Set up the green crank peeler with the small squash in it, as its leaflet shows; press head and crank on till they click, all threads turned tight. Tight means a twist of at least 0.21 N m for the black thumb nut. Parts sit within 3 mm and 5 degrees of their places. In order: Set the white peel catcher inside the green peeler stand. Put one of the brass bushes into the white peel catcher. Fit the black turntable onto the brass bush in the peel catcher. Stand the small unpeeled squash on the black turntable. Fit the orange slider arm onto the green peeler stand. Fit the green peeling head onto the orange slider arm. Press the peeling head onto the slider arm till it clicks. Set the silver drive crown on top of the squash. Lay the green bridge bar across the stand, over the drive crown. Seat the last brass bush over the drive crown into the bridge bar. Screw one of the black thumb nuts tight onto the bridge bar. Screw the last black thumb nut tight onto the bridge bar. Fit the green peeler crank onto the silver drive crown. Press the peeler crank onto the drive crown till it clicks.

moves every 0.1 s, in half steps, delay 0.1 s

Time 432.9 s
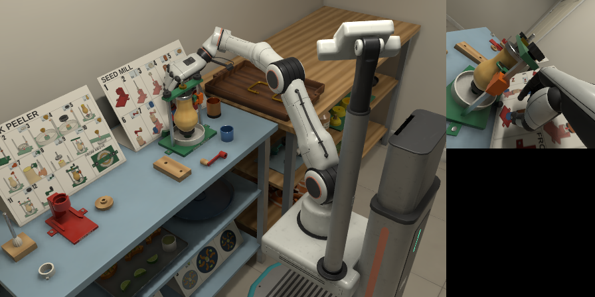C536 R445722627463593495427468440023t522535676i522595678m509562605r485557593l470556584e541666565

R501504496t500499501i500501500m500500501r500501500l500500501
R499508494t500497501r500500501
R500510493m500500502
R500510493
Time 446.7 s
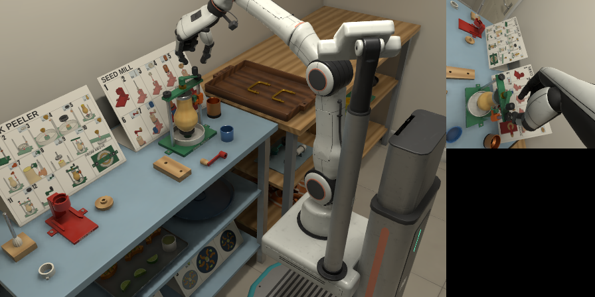C536 R467668604496596528400499491023t521536677i522597678m509561605r486557594l470555585e564643520

R537498455497500500500t500505500
R548498436t500504500i500496500
R557500425497500498500t500504500i500496500
R556502422495500496500t500504500i500496500
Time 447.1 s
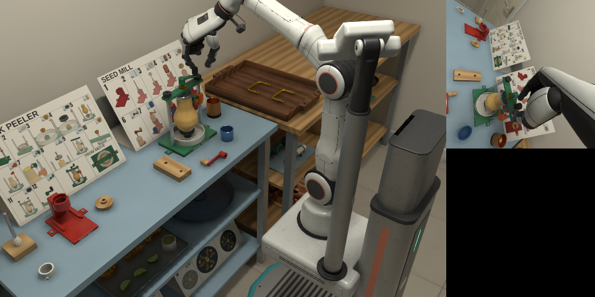C536 R474668595496596527400498491015t522541677i522594678m509561605r486557594l470555585e571642511

R544502435494500498500t500504500i500496500
R525500454494500498500t500504500i500496500
R495502484492500497500t500504500i500495500
R468502509492500497500t500504500i500495500
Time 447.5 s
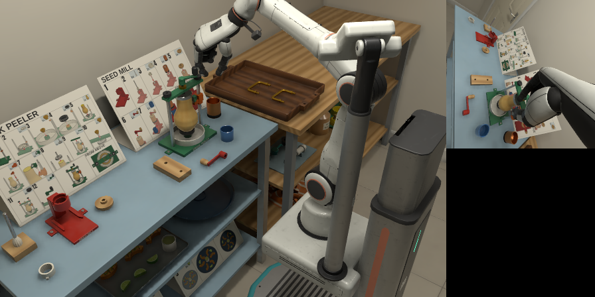C536 R484669581497597525400499491008t522546677i522589678m508561605r486557594l470555585e580643500

R443502535492500497500t500504500i500495500
R429500551494500498500t499504500i500495500
R421502561496500499500t499504500i500495500
R422502564497500500500t499504500i500495500
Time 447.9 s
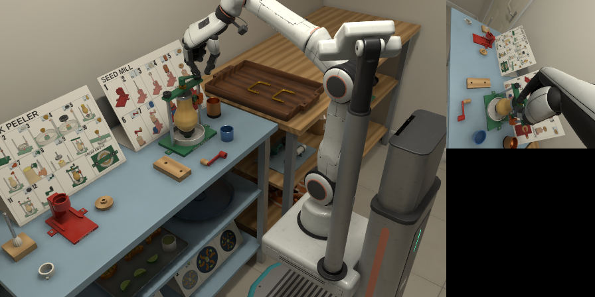C536 R473669587499598520400501491000t522551677i523583678m508562605r486557594l470555585e571642511

R431502558497500500500t500504500i500495500
R445506546t500505500i501494500
R467516528500500503500t500505500
R485524514t501505498i501494498
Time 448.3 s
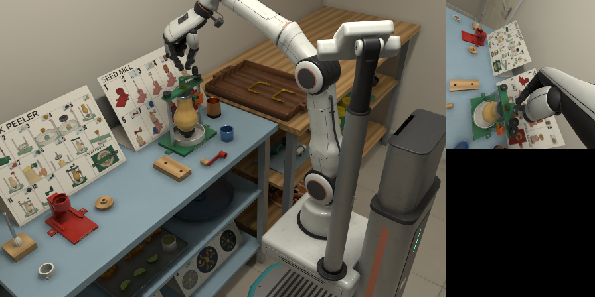C536 R458670599501599517400502491000t521556677i523577679m508562605r486557594l470555585e556645527

R496524505t502521492i504478491m501500497r500500497l500501497
R501522498t502516494i503483494m501500495r500500496l501501496
R504512498t501507498i501492498r500500496l502501496
Rt500503499i500497499m500500495r500500496l501501496
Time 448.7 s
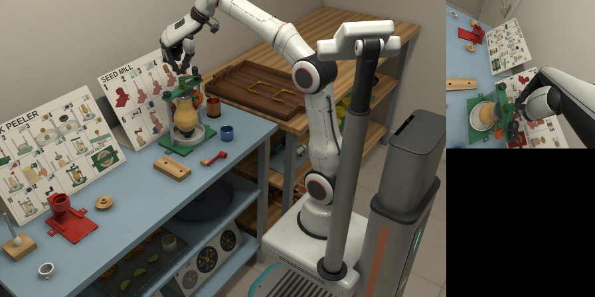C536 R455675600500599517400501491000t521559676i524574678m509562603r486557591l470556582e556645527

Rt500502499i500497499m500500495r500500496
Rr500501496l500500497
R501498498m500501497l500501498
R501506498i501497499m500501499r499501499l500500499
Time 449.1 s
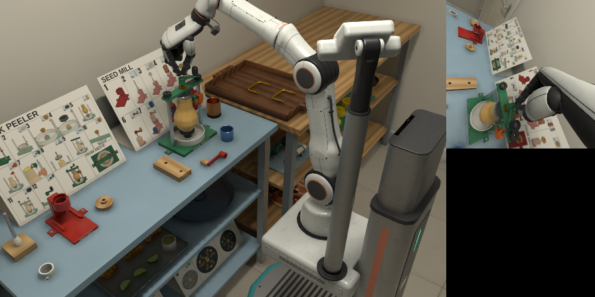C536 R455676601499598517400501491000t521557676i524574679m509562596r486558586l470557578e556644527

R502514497
R502520497m500500501l500500501
R503524500
R502534501t501506498i500494498m500499503r500500502l501500502
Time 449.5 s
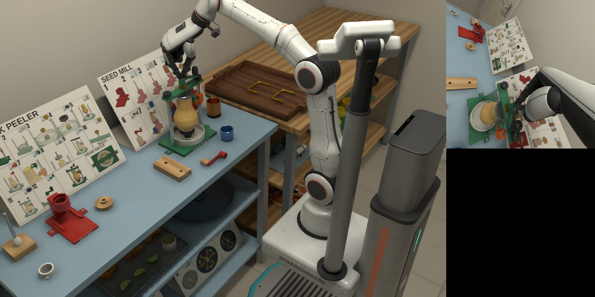C536 R455678600499598518400501491000t520557676i524575679m509563596r486558585l470557577e557644526

R500542503i501493498m500499503r500500503l501499502
R499550504m500500503l501499502
R498556506t504506499i502490497
Rt504506499i502488496
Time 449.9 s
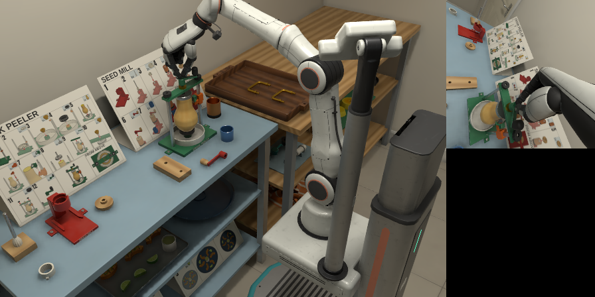C536 R456678600498598519400500491000t518560675i523577679m509562599r486558588l470556580e558644525

R495556506t504507499i502487496
Rt504508498i502485495
Rt505509498i503484495
R495554506t505510497i503483494m500500499
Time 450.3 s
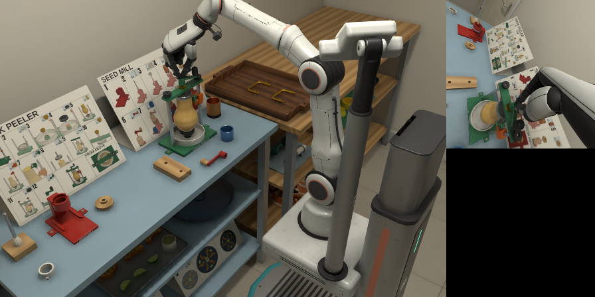C536 R456678599498598520400500491000t518560675i523578679m509562600r486558589l470556580e558644524

R495546506
R495532506t505512497i503481494r500500499l500500499
R497508508t505513496i503480493
R498482506499500502500t505515496i504480493m500500499
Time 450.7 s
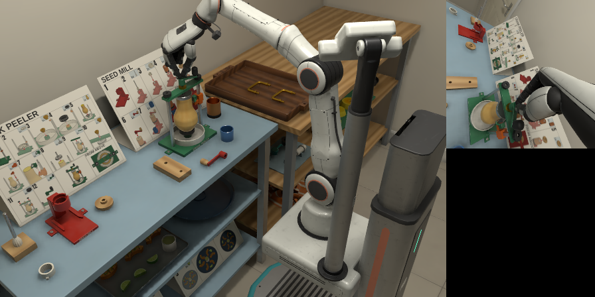C536 R456678600500598518400501491000t518560675i523575679m509562599r486558588l469556579e557644526

R500456503t504514495i503482493r500501499
R508440496t504511497i502487495
R524456488499504502500t503498500i500499499m500500502r500500501l501500501
R541476479496510499500t502474502i498524501m500500505r500500503l501500502
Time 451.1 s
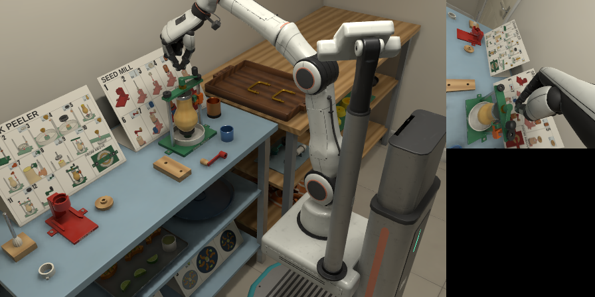C536 R457669599499598518400500493000t519560676i523575679m509562598r486558587l469556579e557644526

R562494471490514500500t503466502i498539500m499500507l501498504
R578512473487516500500t501461500i498539499r500500503
R587528491486520499500r500500503l500500503
R586538509484520498500m500500501
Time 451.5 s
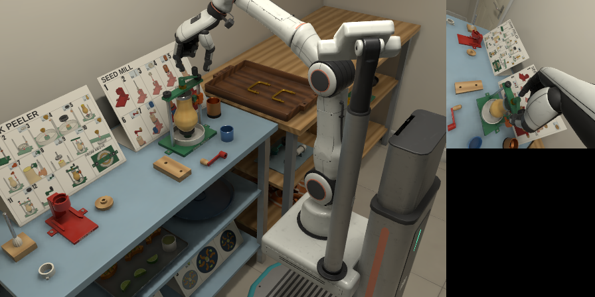C536 R473671594500599510400499505048t522519677i521615678m508562605r486558591l470555583e568642516

R575542524486518499500r500499502
R563540530488514499500
R545530524491510498500r500499501
R526518515494506498500
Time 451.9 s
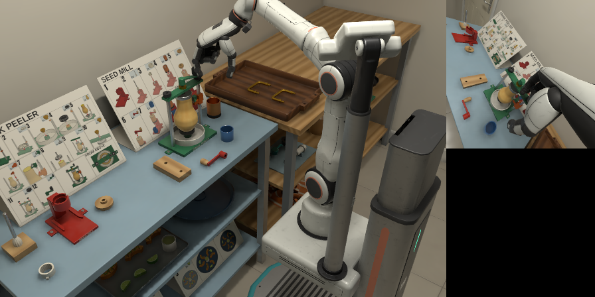C536 R486679598499600502401499516053t521515676i521617678m509562606r486557593l470556584e571642512

R512508507
hold
hold
hold
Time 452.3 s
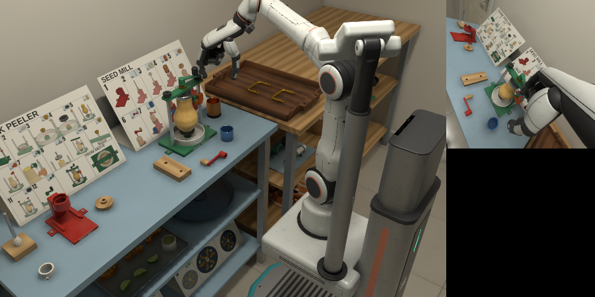C536 R488680600500600500402500517053t521515676i521617678m509562606r486557594l470556584e570642512

hold
hold
hold
hold
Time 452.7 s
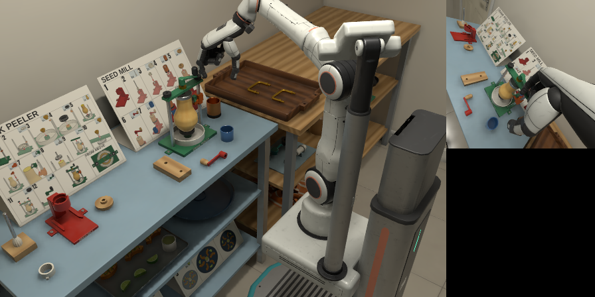C536 R488680600500600500401500517053t521515676i521617678m509562606r486557594l470556584e570642512

hold
hold
hold
hold
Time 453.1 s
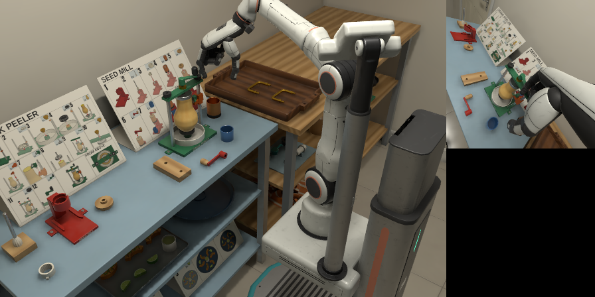C536 R488680600500600500401500517053t521515676i521617678m509562606r486557594l470556584e570642512

done
